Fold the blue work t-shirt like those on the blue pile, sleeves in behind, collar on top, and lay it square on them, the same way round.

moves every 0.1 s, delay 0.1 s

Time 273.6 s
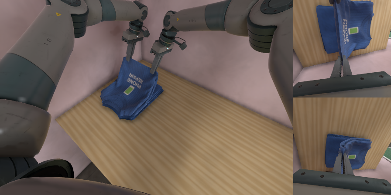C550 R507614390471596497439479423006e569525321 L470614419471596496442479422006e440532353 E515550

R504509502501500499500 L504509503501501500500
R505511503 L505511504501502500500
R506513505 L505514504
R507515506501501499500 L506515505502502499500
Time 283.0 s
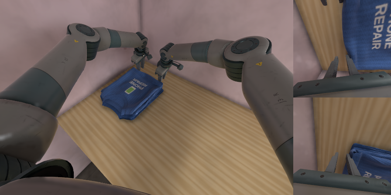C550 R524648411497596529439522424032e568551324 L487648441497596529439521424031e442554355 E515550

hold
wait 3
R502498501 L502498501
R504497503 L504497503
R506496505 L506495505
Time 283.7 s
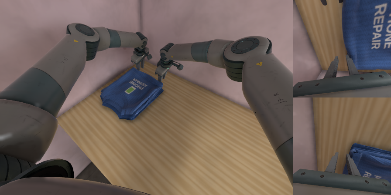C550 R524648411497596529439522424032e569550324 L487648441497596529439521424031e442553355 E515550

R507494506 L506494505
R506492505 L505491504501500500500
R504490503 L504490503
R502486501 L502486501
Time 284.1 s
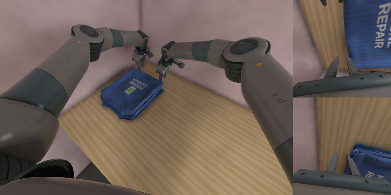C550 R526646413497596529439521424032e568551324 L488646443497596529439521424031e445554355 E515550

R501482499 L501482499500500500500
R500477497499500501500 L500477497499500501500
R499473496 L499472496
R498472495498500501500 L498471494499500501500
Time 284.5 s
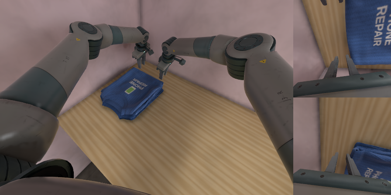C550 R526641414497596529439521424032e569548324 L489641443497596529439521424031e445552355 E515550

R497474494498500502500 L496474493498500502500e503486499
R495480491497500503500 L494479491497500503500
R493486487495500504500 L492485487495500504500
R489490482494500505500 L488489482494500505500
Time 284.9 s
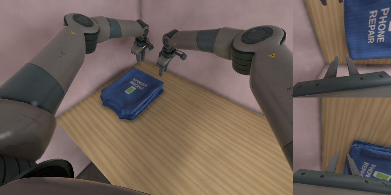C550 R524633412494596526438518423032e570544324 L487633442495596527438518423031e444546355 E515550

R484491477493500505500 L483492477493500505500
R478492472493500506500 L478493471493500506500
R474493466493500506500e502494499 L475493467493500506500e482487499
R472494463493500506500 L472494463493500506500e478486498
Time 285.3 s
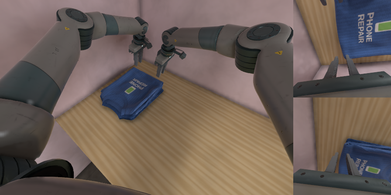C550 R519631405489598519438508422032e572542323 L482631435489597520437509422031e440543355 E515550

R471495460493500506500 L470495460492500506500e476486497
R471496460493500506500 L469495459492500506500e474488496
R470496460492500506500 L469496459492500506500e477490497
R471497461492500506500 L470497461492499506500e479492496
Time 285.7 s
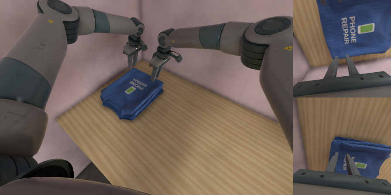C550 R509630393483598512437498422032e574538323 L472630423483598512437499422031e431537354 E515550

R471498462492500506500 L471498462492499506500e479499497
R472499462492500507500 L471499462492499507500e478505497
R471500461492500507500 L471500461491500507500
R470501460491500507500 L470501461491500507500
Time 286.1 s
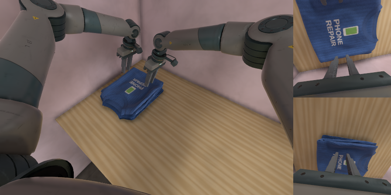C550 R500629381476597504438487423032e575538322 L463629411476597504438488422031e422534352 E515550

R470502460491500507500 L470501461491500507500
R471502461492499507500 L471502461492500507500
R472502463492500507500 L472503463492500507500e486500496
R475503467492500507500 L475504466492500506500
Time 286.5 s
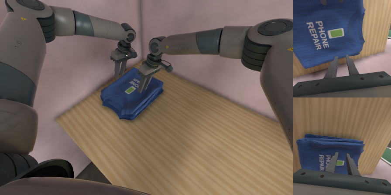C550 R490630369469595494439476424032e575540323 L453630399469595495439476424031e415534350 E515550

R478504470492500506500 L478504471492500506500
R483505476493500506500 L483505476492500506500e496513501
R487505481494500505500 L487505482493500505500e498516502
R491507487496500504500 L491507486e498516502
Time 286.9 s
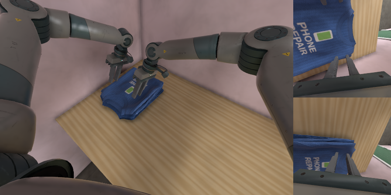C550 R483632360463592487441466427032e575543323 L446632390463592487441466427031e411535349 E515550

R494509490 L493508490
R495510492 L495510492499500501500
R496511493 L496511493
R497513494 L497513494
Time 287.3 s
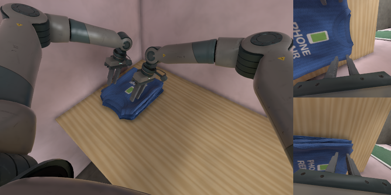C550 R481635357460590484442462428032e575547323 L444635387461591484442463428031e409538349 E515550

R498514495 L497514495
R498515495 L498514496
R499515496 L499514496
R499515497500500500500 L500514497
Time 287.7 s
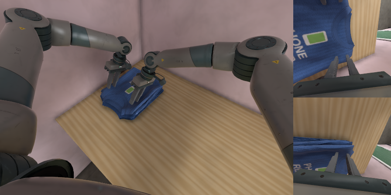C550 R480640356460590484442462428032e575550323 L443640386461591484442462428031e408541349 E515550

R500514498 L500514497
R500510498 L500510498
hold
hold
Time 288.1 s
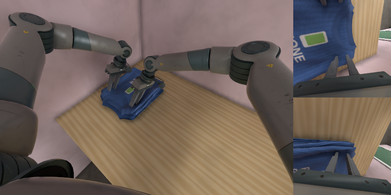C550 R480644356460590484442462428032e574553324 L442644385461591484442462428031e408544349 E515550

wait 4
R500500499 L500500499
R500501498
R500502498 L499501498
R500502498 L499501498
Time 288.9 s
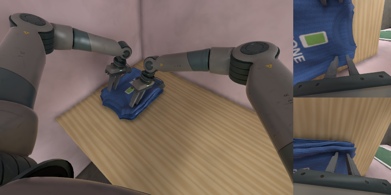C550 R480645356461590484442462428032e573553324 L442645386461591484442462428031e408544350 E515550

R499502498 L499502498
hold
L499502498
hold
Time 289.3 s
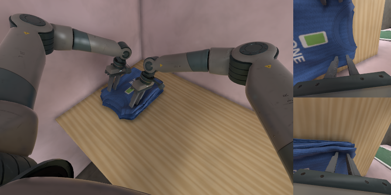C550 R479645356461591484442462428032e573554324 L442646385461591484442463428031e408545350 E515550

hold
L500500499
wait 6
R499501498 L499500498
R498501497 L498500497
R498500496 L497500496
R497500495 L497500495
R497500495 L497500495
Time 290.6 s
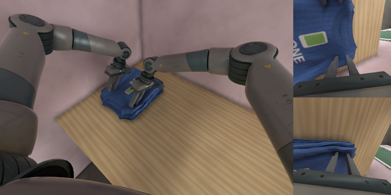C550 R479645356461591484442462428032e573553324 L442646385461591484442463428031e407545349 E515550

R497500494 L497499495
R497499494 L497499495
R497499494 L497499495
R497499495 L497499495
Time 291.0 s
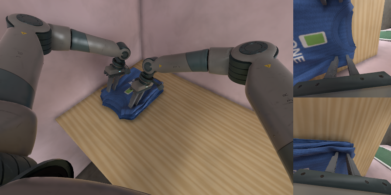C550 R478645354461591484442462428032e573553324 L441645384461591484442463428032e406545349 E515550

R497500495 L497499495
R498500495 L497499495
R498499495 L497499495
R498499495 L498499495
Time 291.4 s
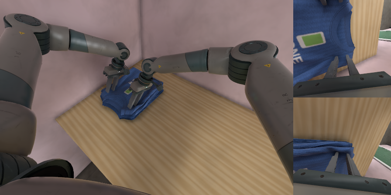C550 R477645353461591484442462428032e572553324 L440645383461591484442463428031e405544348 E515550

hold
hold
hold
hold
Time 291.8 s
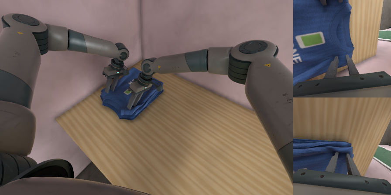C550 R477645353461591484442462428032e572552324 L440645382461591484442462428031e404544348 E515550

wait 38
R500499498
R500498498 L500498499
R500496498 L500496499
R501494499 L501493499
R501492500 L501491499
R502489500 L502489500
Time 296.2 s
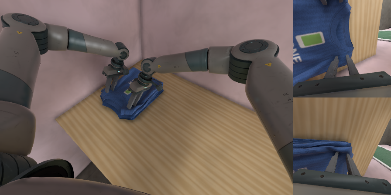C550 R477644352461591484442462428032e572552324 L440644382461591484442462428031e404544348 E515550

R503487500 L502486501
R503485501 L503484501501500501500
R504482501501500499500 L504481502502500500500
R504481502502500499500 L505481501
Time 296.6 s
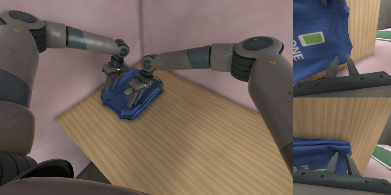C550 R477640353461590484442462428032e573550324 L440640383461591484442462428031e404542348 E515550

R503485501 L504485501
R502491500501499499500 L503490500501499499500
hold
L501498499
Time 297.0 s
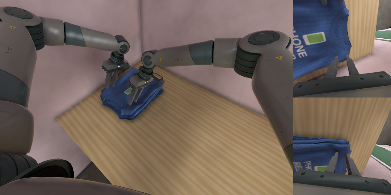C550 R478636354462591485442464427032e574546324 L441636384461591486442464427031e404540348 E515550

L500499499500500500500
hold
R503493499501500500540 L503493499501500500540
R507483501502500499540 L507483501502500499540e503490500
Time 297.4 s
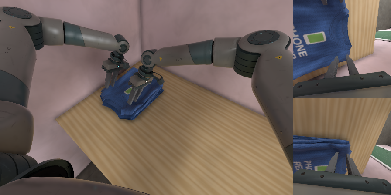C550 R478636354462591485442464427035e574546323 L441636384462591486442464427031e403540347 E515550

R511472504503500498540 L512471503503500498540e503484499
R515464505504500497540 L515463504504500497540e503479498
R517460505504500497538 L517460505504500497540
R518459505504500497500 L518460505504500497540
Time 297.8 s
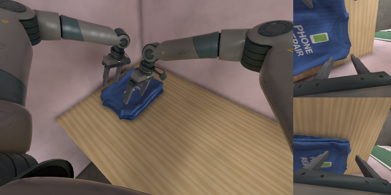C550 R481628355464593488441468426126e575540323 L445628385464593489441468426071e404535347 E515550

R519461505504500497500 L519461505504500497540
R520463503504500496500 L520463504504500497539
R521466502505500496500 L520465502504500496500
R522467501505500496500 L521467501505500496500
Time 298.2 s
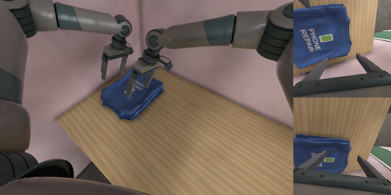C550 R487616357468594493440473424128e579530320 L450616387467594493440473424128e404529346 E515550

R522469500505500496500 L522469499505500496500
R522471499504500496500 L523471498505500497500e509484499
R523473498504500497500 L523473498504500497500e510485499
R522475498503500497500e512479489 L522475498503500497500e511486500
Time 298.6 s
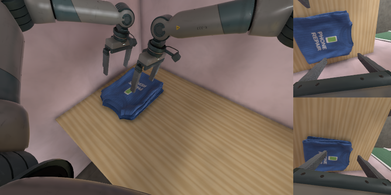C550 R494606358472596498439480423128e584521317 L457606387471596498439480423128e405524345 E515550

R521477497503500497500 L521477498503500497500
R519480497503500497500 L519479497503500497500
R515484497 L515484497
hold
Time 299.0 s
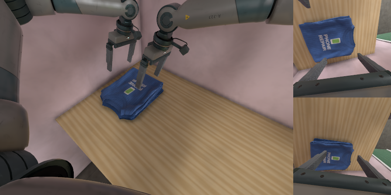C550 R500599357475597501438485423128e588514313 L463599387474597501439485423128e407520344 E515550

L505495498
hold
hold
hold
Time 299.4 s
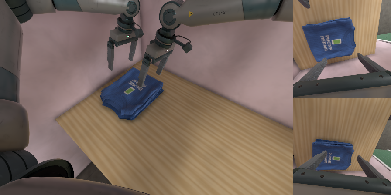C550 R502598357475597502438486423128e589512312 L465598387475597502439486422128e408518344 E515550

hold
hold
hold
hold
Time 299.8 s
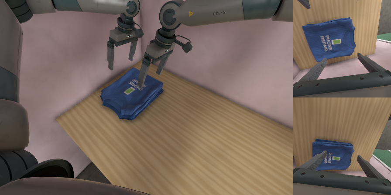C550 R502598357475597502438486423128e589512312 L465598387475597502439486422128e408518344 E515550

hold
hold
hold
